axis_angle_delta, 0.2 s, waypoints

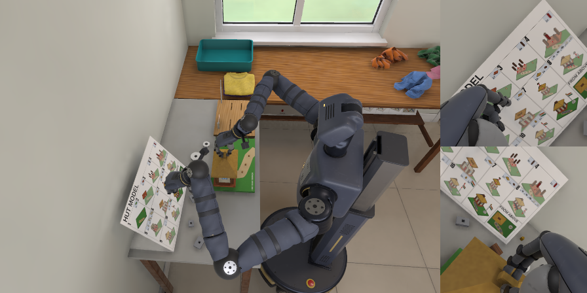R 482 -22 181, 2 -1 -100, 95 32 1, 11, tips 15 31 124, 23 57 125, 6 56 125, -10 43 56, -22 41 51. L 574 243 243, 0 0 -100, -100 0 0, 71, tips 15 12 123, 15 -104 124, 6 -44 75, -10 -40 67, -21 -39 60. Base. Camera 201 717 1187, 24 -59 -77, -94 -33 -4

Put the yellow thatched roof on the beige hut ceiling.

right position: 0.0 0.0 -0.1; gripper: 1.7; thumb: 0.0 -0.4 0.0; index: 0.0 0.4 0.0; middle: 0.0 0.4 0.0; ring: 0.0 0.0 0.0; little: 0.0 0.0 0.0
left position: 0.0 0.0 0.0; gripper: 7.1; thumb: 0.0 0.0 0.0; index: 0.0 -0.2 0.0; middle: 0.0 0.0 0.0; ring: 0.0 0.0 0.0; little: 0.0 0.0 -0.1
base: 0.0 0.0 0.0
